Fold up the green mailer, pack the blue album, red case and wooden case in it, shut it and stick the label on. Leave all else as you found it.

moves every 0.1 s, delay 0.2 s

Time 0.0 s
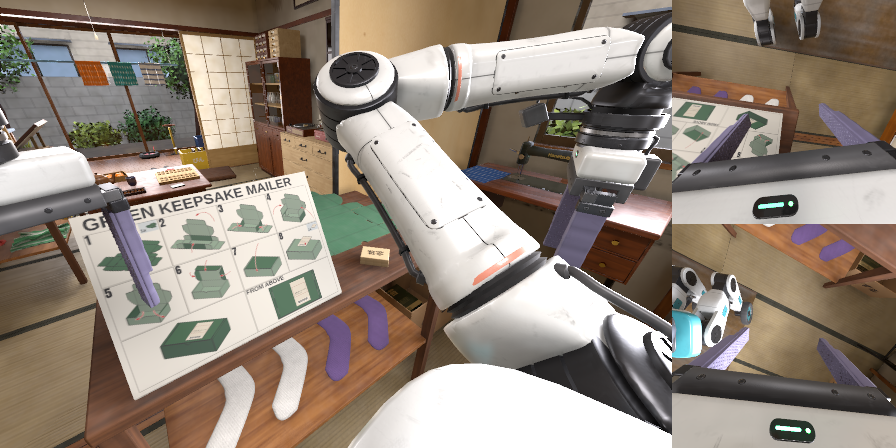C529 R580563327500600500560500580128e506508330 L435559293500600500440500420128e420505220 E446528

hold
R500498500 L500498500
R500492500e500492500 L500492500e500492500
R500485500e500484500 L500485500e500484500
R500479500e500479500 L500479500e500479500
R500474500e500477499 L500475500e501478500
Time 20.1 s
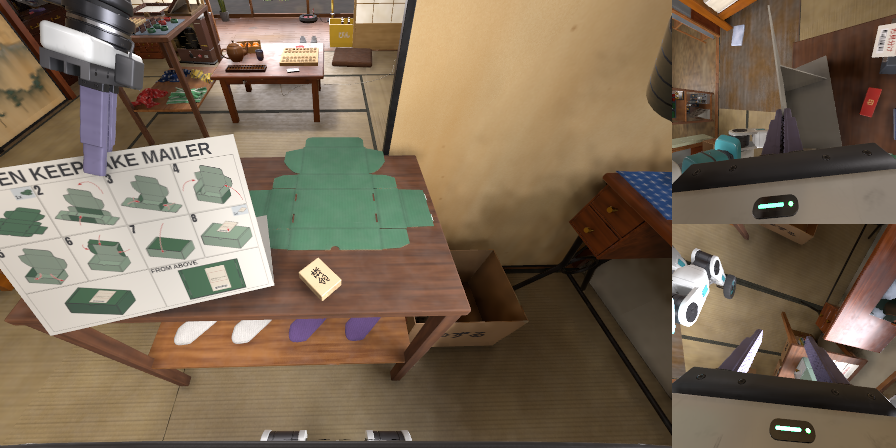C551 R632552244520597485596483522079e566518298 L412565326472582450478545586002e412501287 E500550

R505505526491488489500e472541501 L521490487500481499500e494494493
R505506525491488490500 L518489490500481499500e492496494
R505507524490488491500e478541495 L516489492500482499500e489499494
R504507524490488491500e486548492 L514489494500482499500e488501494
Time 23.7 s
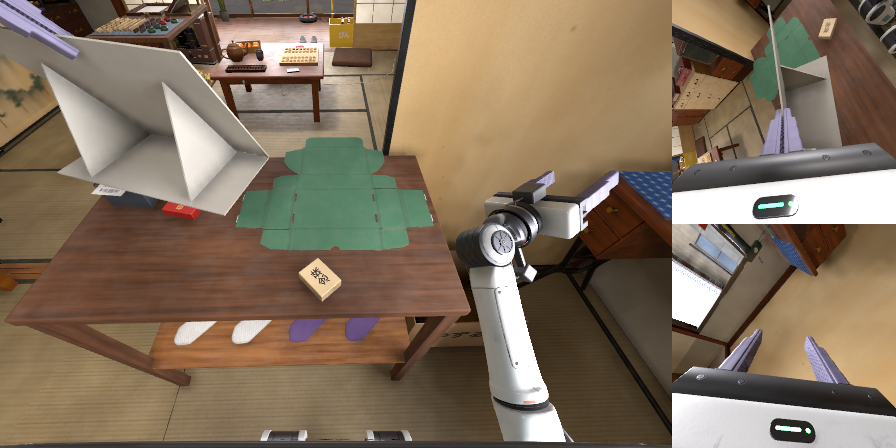C551 R610581342582496556456558568079e564613235 L406536359551580533477549416002e382507267 E500550

R487506511496492493500 L491513524500482498500
R493503506498496496500 L495514519500486499500e501500500
R498501502 L497512513500490499500
L499506507501494500500
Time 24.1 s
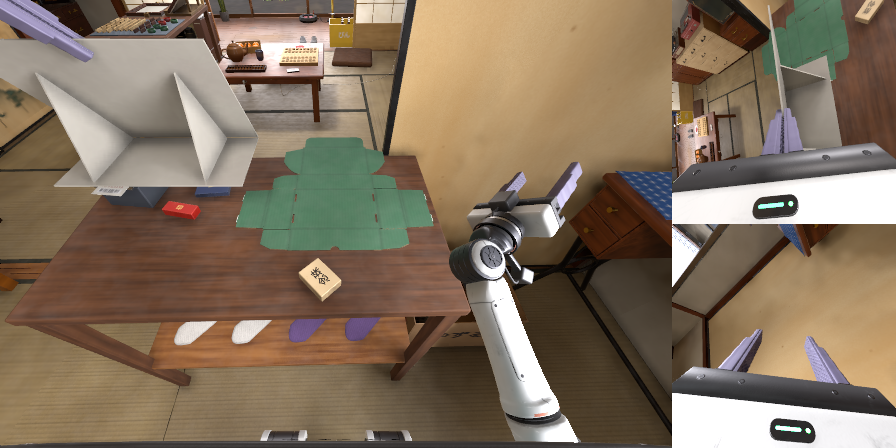C551 R602585349571491570455570555079e569613232 L401540370541579546502550413002e381508267 E500550

hold
hold
hold
hold
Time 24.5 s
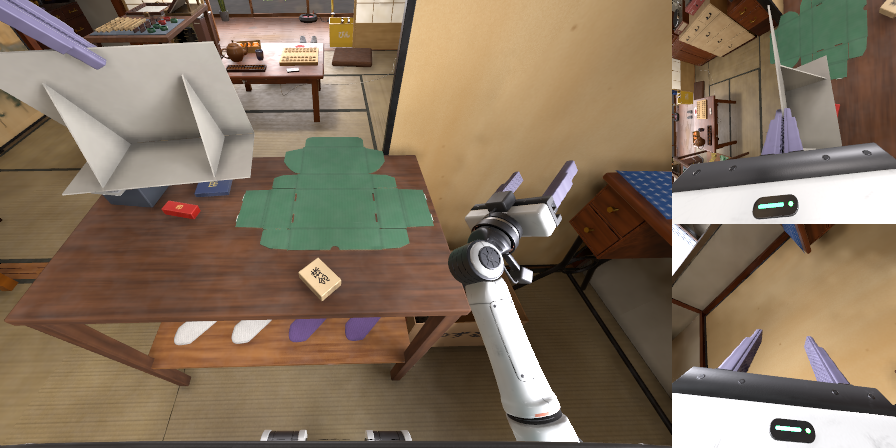C551 R602585350570490570455571554079e569613232 L401544374536579550512550414002e381508267 E500550

hold
R499499500500499500500
R497494502501498498500
R493485504502496494500
R487474508503494489500
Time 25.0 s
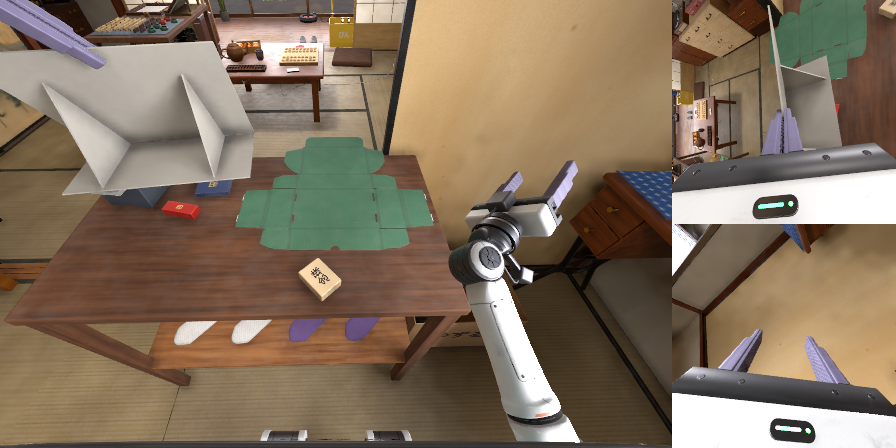C551 R602585350570490571455571554079e569613232 L401544374536579550511550414002e381508267 E500550

R478464510504491485500e509498502
R469456511505487481500e510498500
R458451509506485476500e514497500
R447450507506483471500e518496501
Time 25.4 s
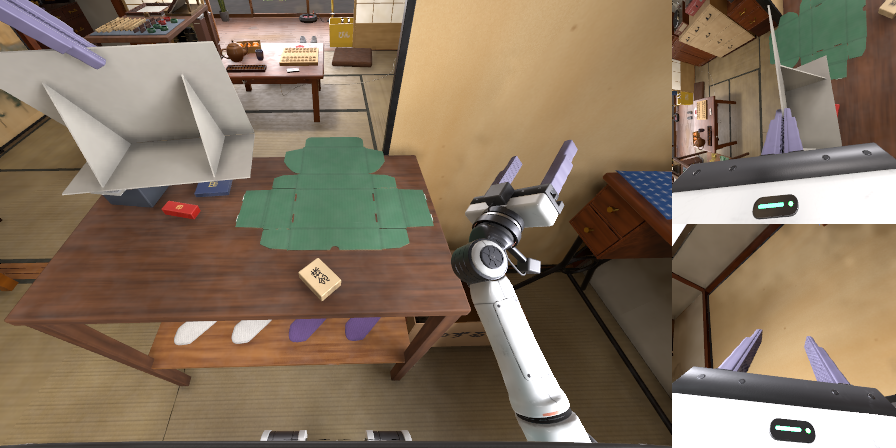C551 R596574353561477576462575553079e573613233 L401544374536579550511550414002e381508267 E500550

R436453503506482467500e520495501
R426461497506481464500e522494501
R419472491505481460500e523492501
R415488485503482457500e525491501
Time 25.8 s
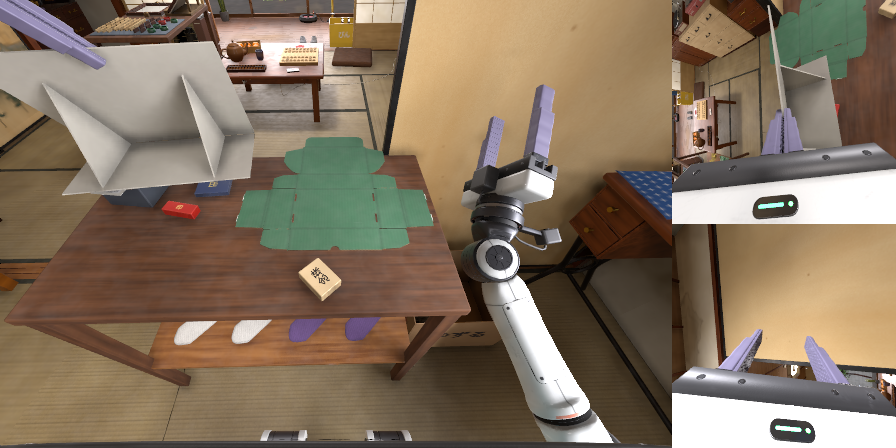C551 R573553356525452584483583553079e579611233 L401544374536579550511550414002e381508267 E500550

R417505480502483456500e527490502
R423521477502483455500e527487502
R433536476500485454500
R446550475499487455500
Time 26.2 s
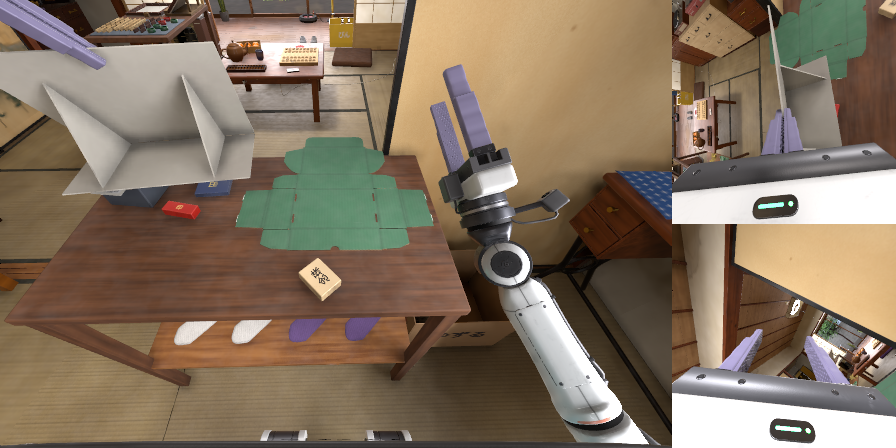C551 R537547351470450581521580557079e588608233 L401544374536579550511550414002e381508267 E500550

R462558476499489456500
R478561478499492458500
R492560481498494461500
R504556484497496464500
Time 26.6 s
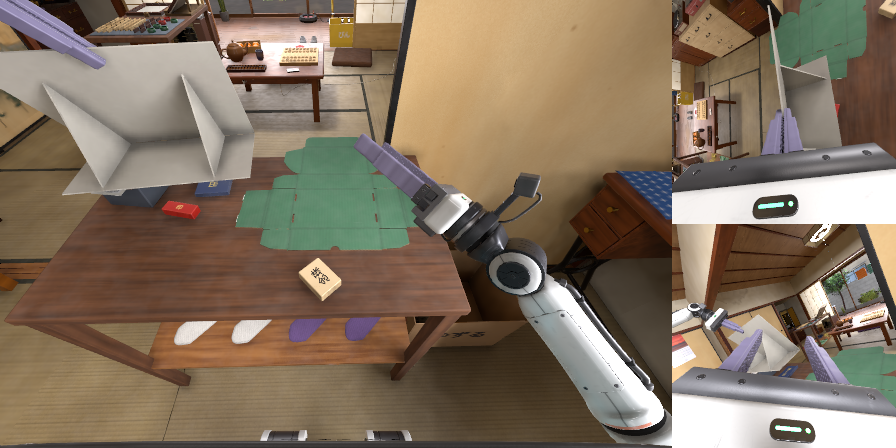C551 R512571340430492571559549564079e601602234 L401544374536579550511550414002e381508267 E500550

R513548488498497469500e514489502
R517540490498498474500
R517532492498499478500
R516524495499500483500
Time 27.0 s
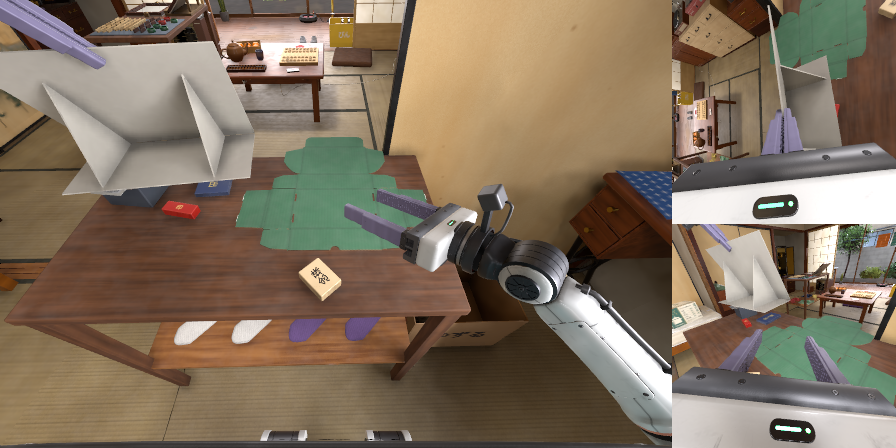C551 R513592334431527567572519566079e606598234 L401544374536579550511550414002e381508267 E500550

R512516496499500489500
R507508497499500494500
hold
hold
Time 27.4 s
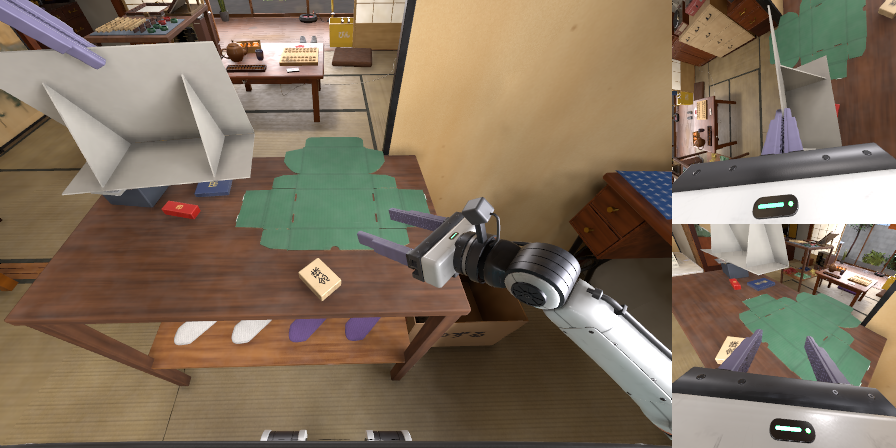C551 R520603331440545566575501567079e610595234 L401544374536579550511550414002e381508267 E500550

R496501499499500500500
R481506492497500498500
R464511484496500496500
R456512480495500495500
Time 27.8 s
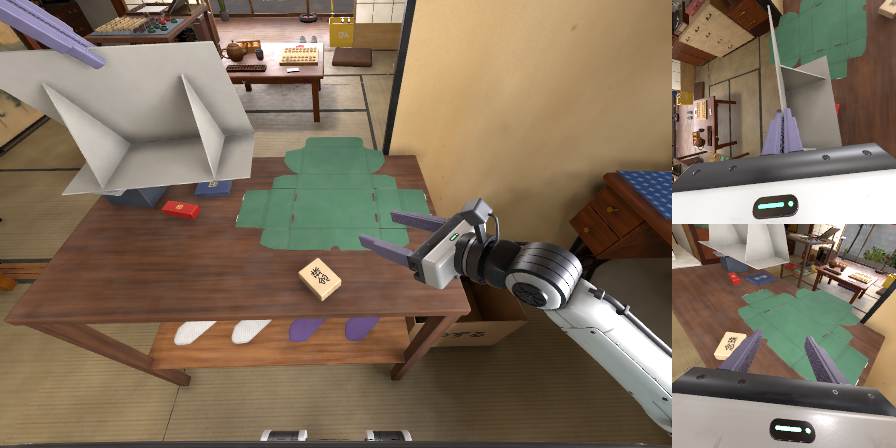C551 R520604330441547566575500566079e610595235 L401544374536579550511550414002e381508267 E500550

R455511479495500495500
R456514480494499495500
R460519482494499495500
R473522488495500495500
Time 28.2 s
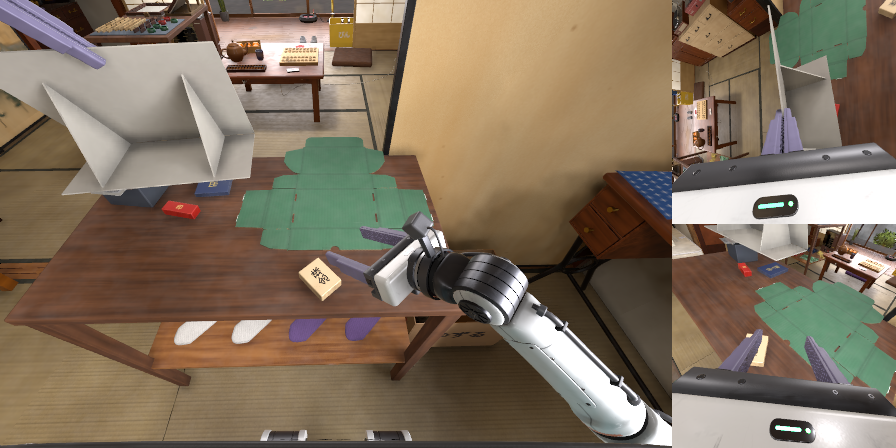C551 R500609322445557562575500567079e588606241 L401544374536579550511550414002e381508267 E500550

R487521493496500496500
R495513497
R499505499499499500500
hold
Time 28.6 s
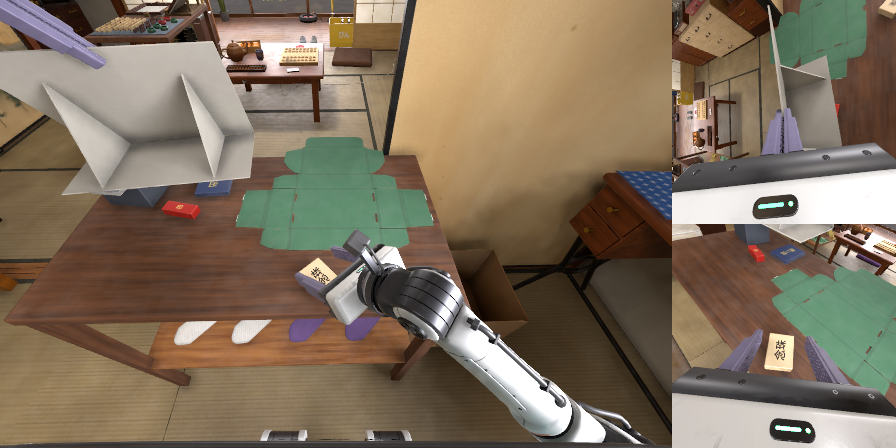C551 R490617317449564558575500567079e580609242 L401544374536579550511550414002e381508267 E500550

hold
hold
hold
hold
R500509501
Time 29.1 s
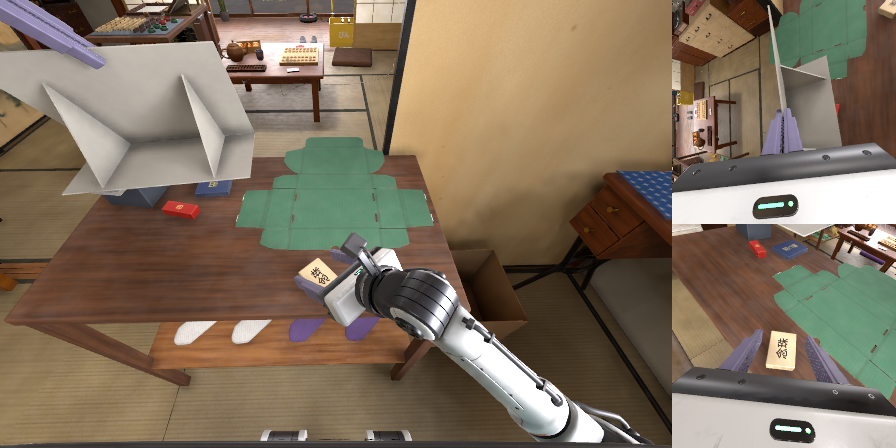C551 R490619317449564557574500567079e581609242 L401544374536579550511550414002e381508267 E500550

R501518502
R501519501
R500514500
R500510500
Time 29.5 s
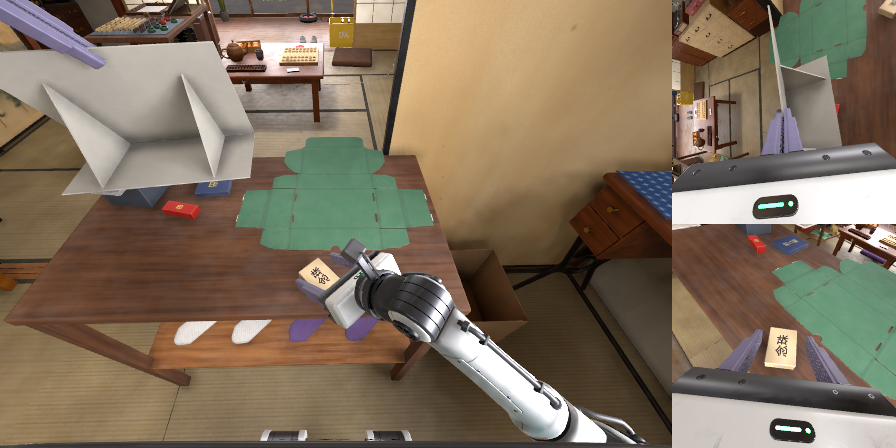C551 R490624318449565556574500567079e581609240 L401544374536579550511550414002e381508267 E500550

R500506500
hold
hold
R500500500500500500470
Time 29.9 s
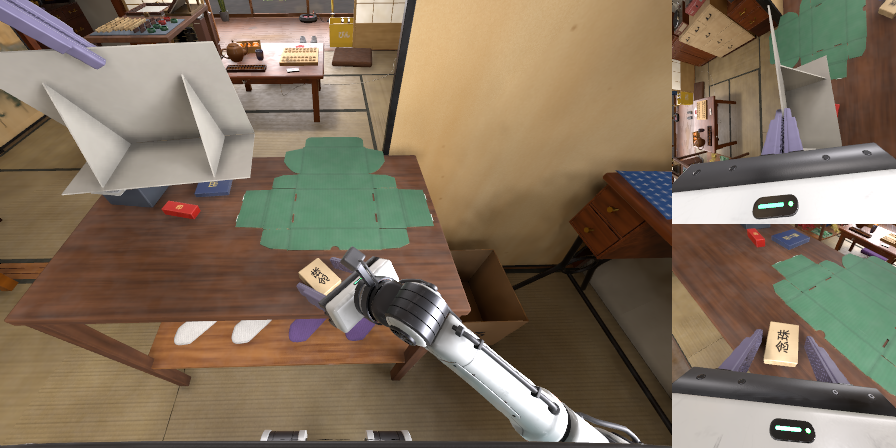C551 R490628318449565557574500567079e582609238 L401544374536579550511550414002e381508267 E500550

hold
hold
hold
hold
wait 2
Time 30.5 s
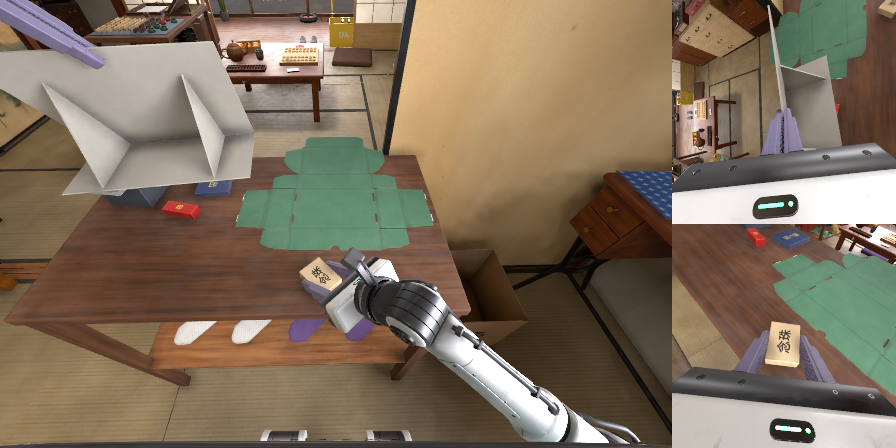C551 R490628318449565556574500567054e582609238 L401544374536579550511550414002e381508267 E500550

R500499500500500500494
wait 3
R495493499500496500500
R487487498500492500500
R473485498500489500500
R458487497500488500500
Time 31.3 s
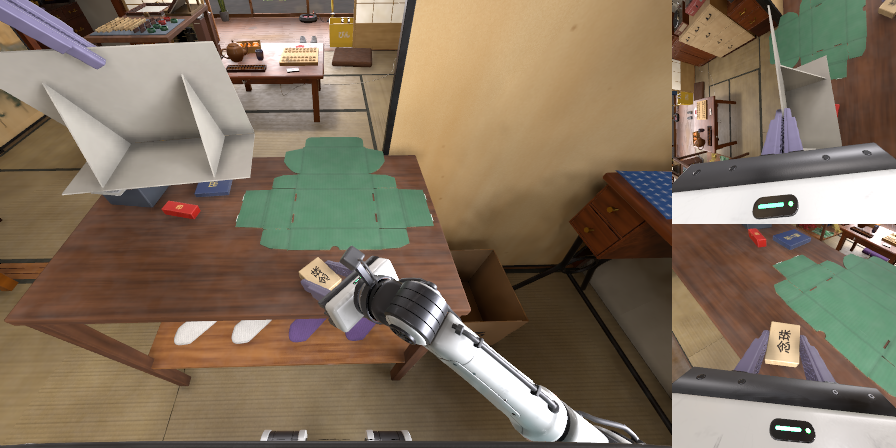C551 R489626318447565555572500569054e582609240 L401544374536579550511550414002e381508267 E500550

R451490496500489500500
R449494496500490500500
R449496496500491501500
R449498495500491501500
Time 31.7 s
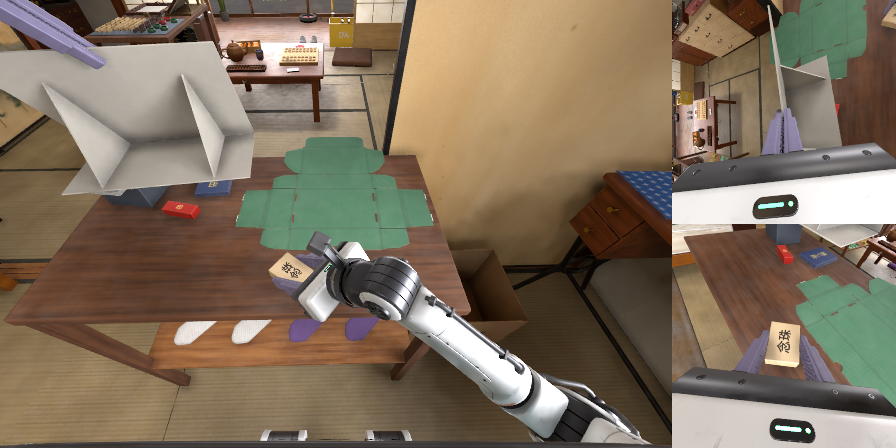C551 R473621317439565546560500580054e573608251 L401544374536579550511550414002e381508267 E500550

R450500495500492500500
R450500496500492500500
R449501496500491501500
R449503496500491501500
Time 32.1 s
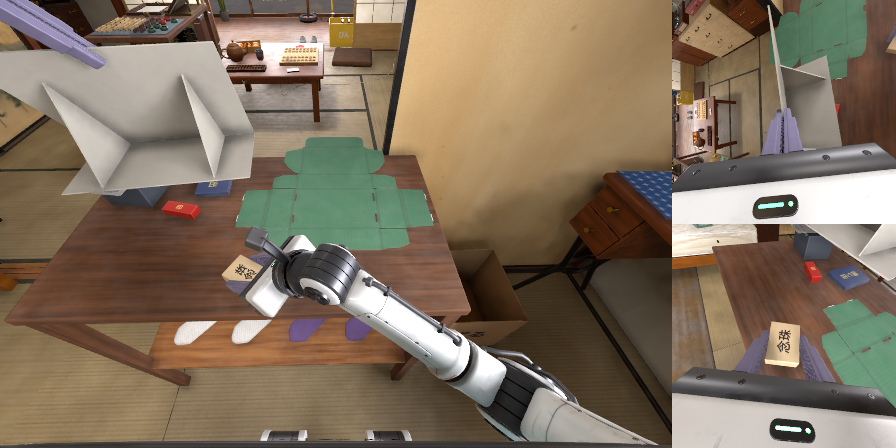C551 R450620315433565537549500587054e557605259 L401544374536579550511550414002e381508267 E500550

R450505496500489500500
R453507496501488500500
R467508497500489501500
R483508499500491501500
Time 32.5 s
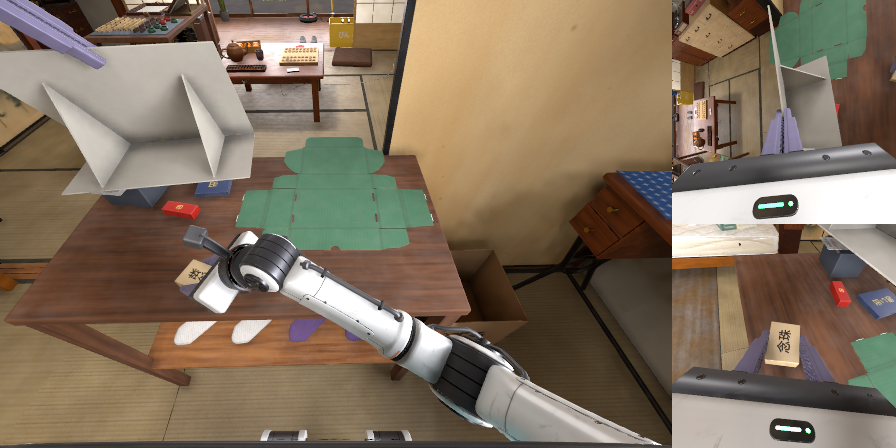C551 R427622313429565526535500594054e541599265 L401544374536579550511550414002e381508267 E500550

R494508500
R499509500500499500500
R501508500
R501505500500500500516
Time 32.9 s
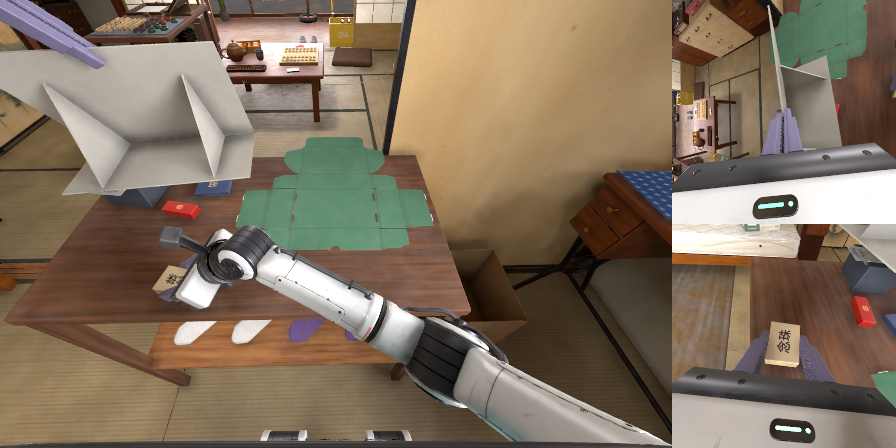C551 R417625313425564517522500597054e534594268 L401544374536579550511550414002e381508267 E500550

R501503500
hold
hold
hold
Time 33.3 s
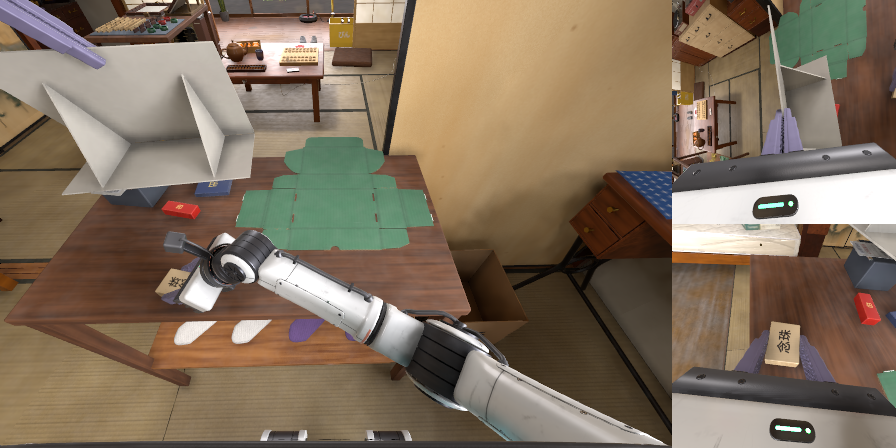C551 R417628313425564517522500597054e534595268 L401544374536579550511550414002e381508267 E500550

hold
R500498500
R500490500
R500480500
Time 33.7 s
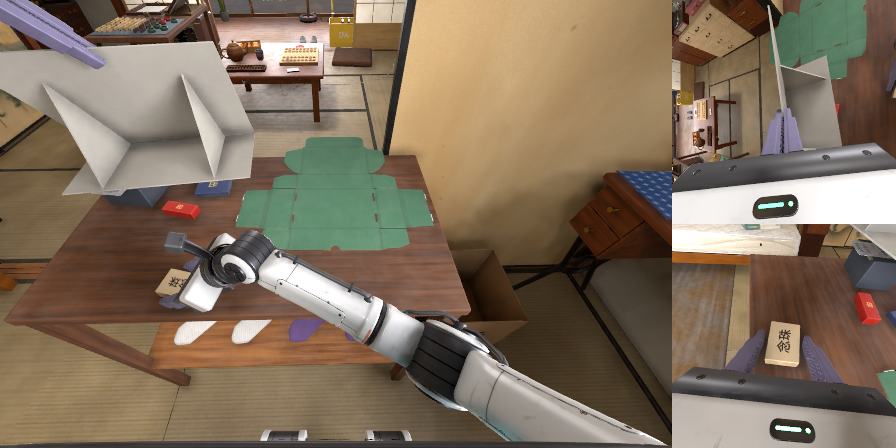C551 R417628313426565517522500597070e534595268 L401544374536579550511550414002e381508267 E500550

R500474500e502490513
R500474500e505485520
R500484500e504489514
Re502496505
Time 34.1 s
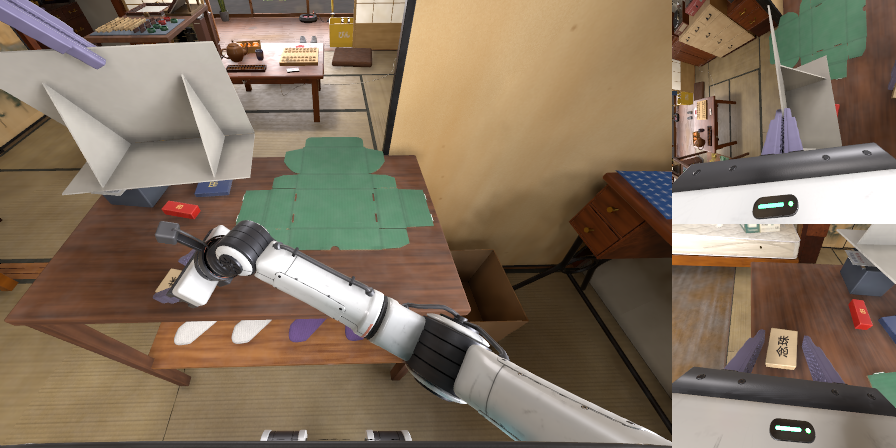C551 R417619313426564517522500597070e536591273 L401544374536579550511550414002e381508267 E500550

hold
hold
R512494508496506501500
R524490517491512502460
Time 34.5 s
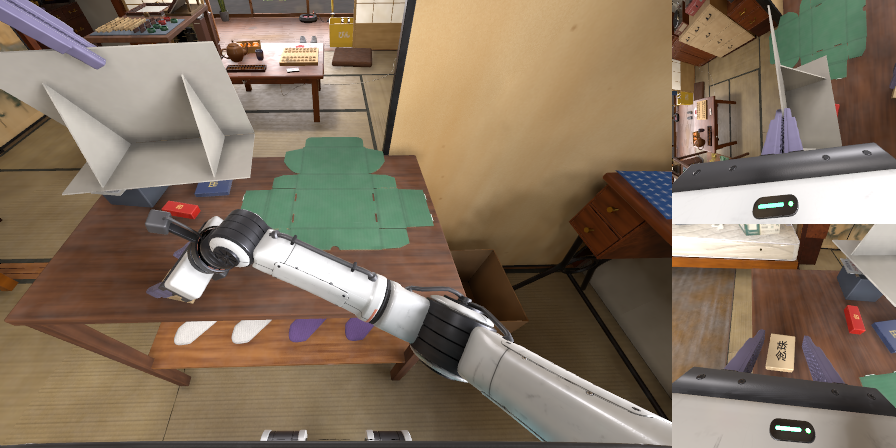C551 R417616313426565517522500597070e536590274 L401544374536579550511550414002e381508267 E500550

R535491525491513502460
R541495529492512501460
R544498531493510501500
R545499531494509501460
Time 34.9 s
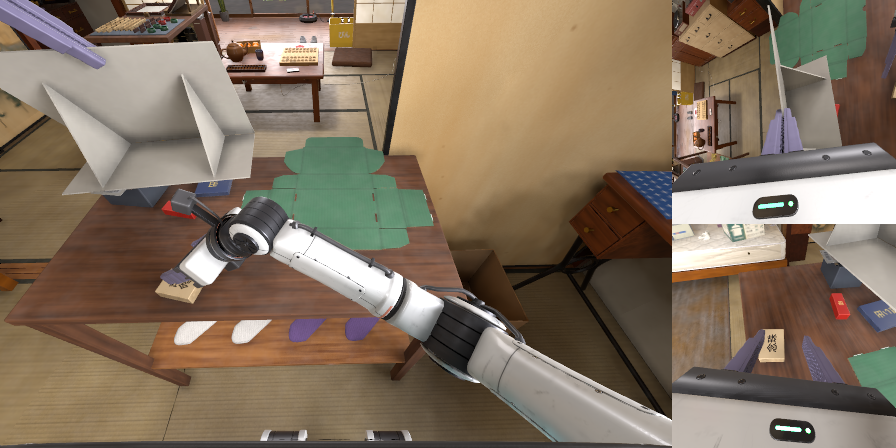C551 R427613319427565521536510593070e542592275 L401544374536579550511550414002e381508267 E500550

R545500531495508501468
R544501531495508501500
R544502532495508501500
R544502532495508501500
